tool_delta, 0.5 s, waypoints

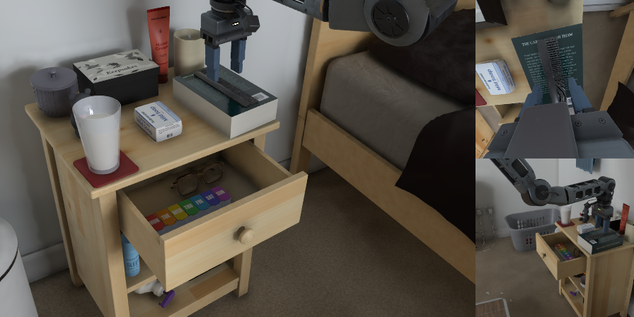R 2 464 931, 1 100 0, 75 0 66, 54. Camera 1138, 4 60 80, 100 -6 0

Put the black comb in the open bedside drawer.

R500499532500500500500
